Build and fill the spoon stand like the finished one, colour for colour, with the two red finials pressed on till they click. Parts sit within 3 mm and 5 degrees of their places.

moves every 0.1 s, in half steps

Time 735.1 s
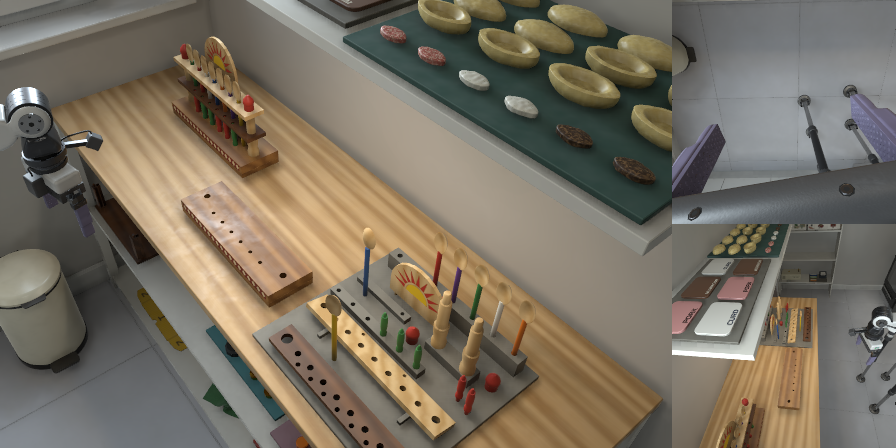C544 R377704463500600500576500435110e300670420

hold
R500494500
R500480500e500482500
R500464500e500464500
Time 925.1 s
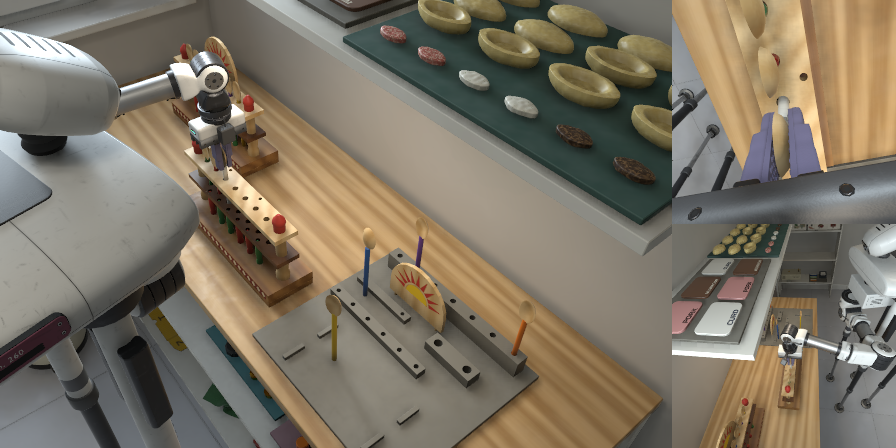C544 R439723525501600500579499561010e360676481

R500538500
R500528500
R500514500
hold
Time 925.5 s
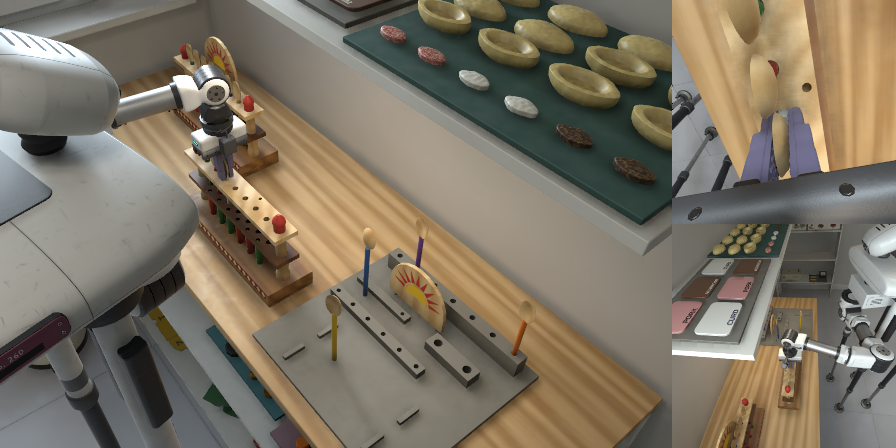C544 R439729525501600500579499561010e359679481

hold
R500502500500500500513
hold
hold
hold
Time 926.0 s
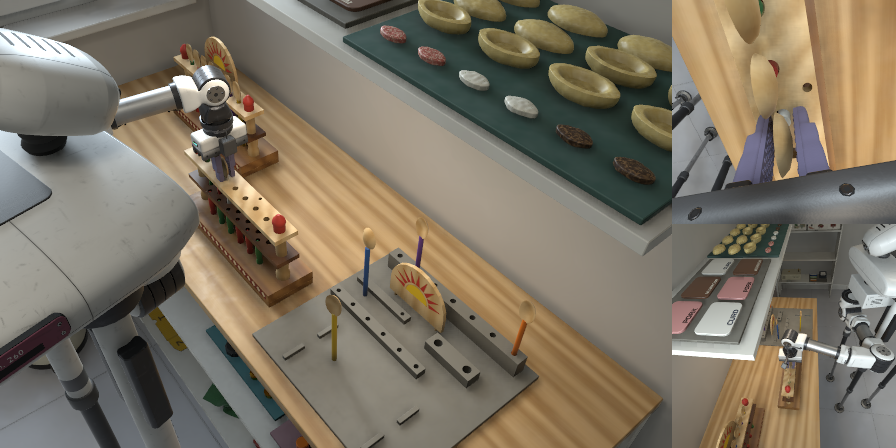C544 R439729525501600500579499561023e359679481

R500496500
R500478500
R500456500
R500438500
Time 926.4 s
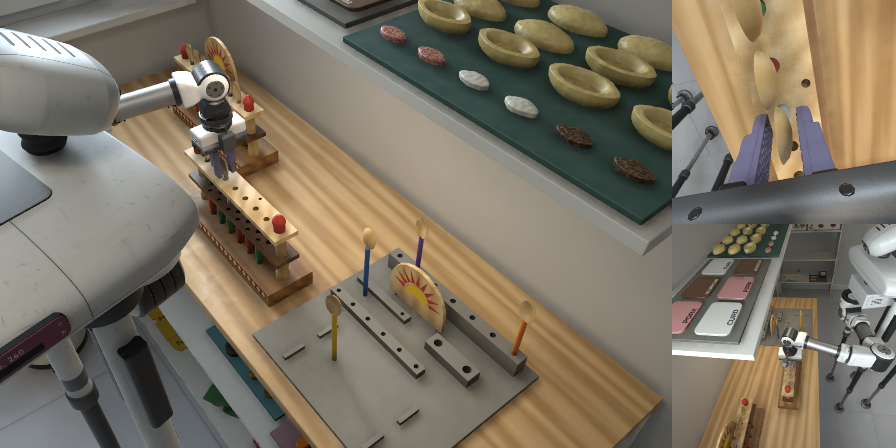C544 R439725525501600500579499561023e359676481

R501430498
R509432495
R521440487500500500507
R548456471
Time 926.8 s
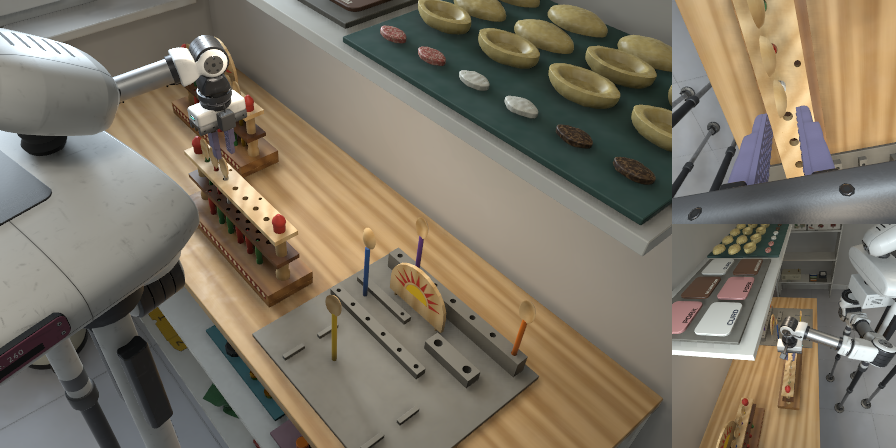C544 R441711524501600500579499561023e362669481

R573472454
R595490439499502502500
R604504435e565468536
R607512432e573472537
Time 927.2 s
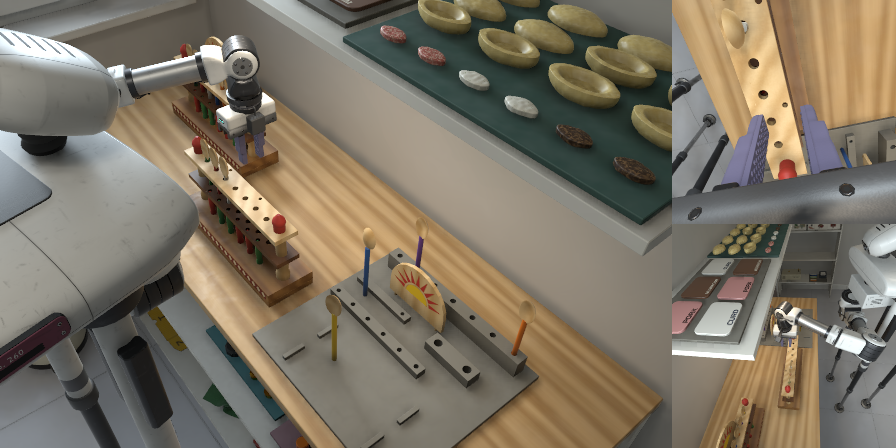C544 R459708513500600500580500560030e373663487

R605514431
R605516431
R606516434
R606516434500502500500e605514545
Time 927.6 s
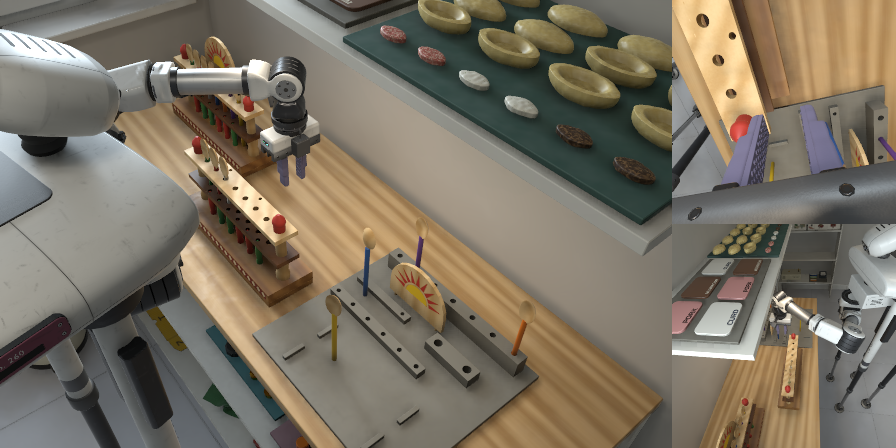C544 R481711498500600500580500560030e391659496

R606516434e611520541
R605520433e612508528
R601520436
R592520440
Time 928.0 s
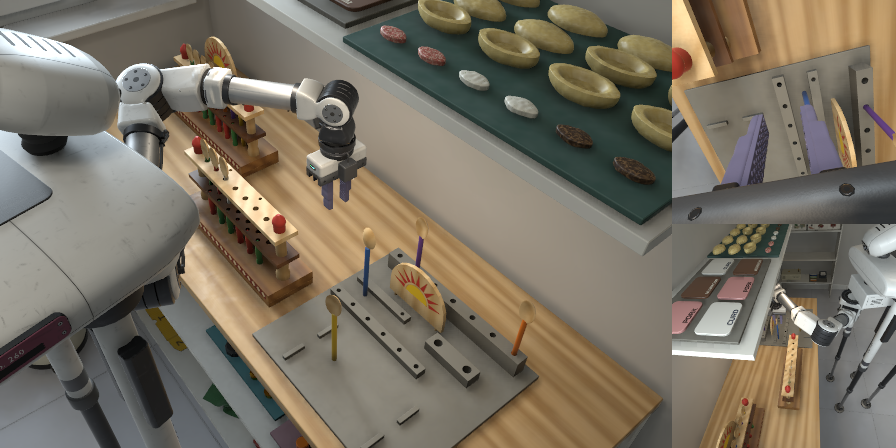C544 R503715485500600500580500560030e414661502

R579522450
R558522464
R537518475
R519510487
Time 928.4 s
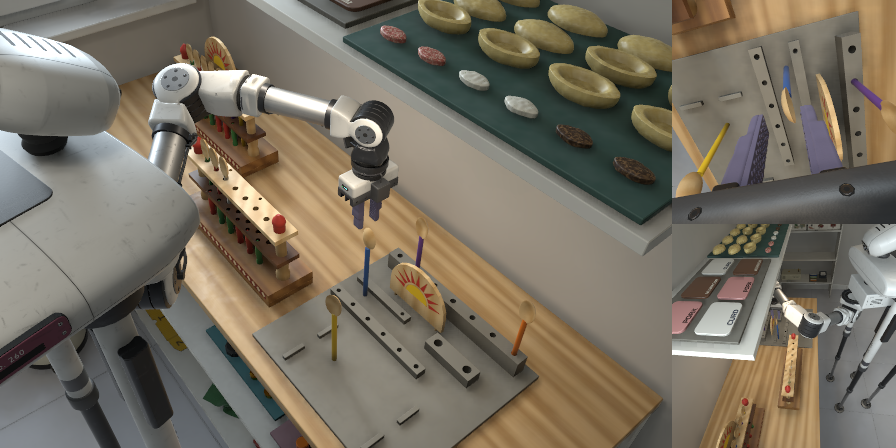C544 R516719477500600500580500560030e429661503

hold
hold
hold
hold
